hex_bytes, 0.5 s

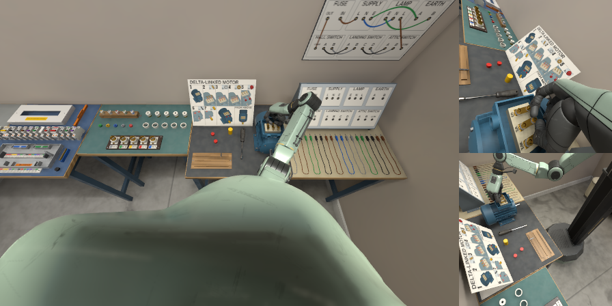R 248 724 587, 2 100 -3, -61 3 79, 0, tips 13 48 128, 32 63 130, 8 53 91, -14 49 81. Base. Camera 914, 0 88 48, 100 0 0

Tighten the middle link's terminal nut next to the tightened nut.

800800800800800800FFF83D7EA7FF7C8827808800800800800800800800800800
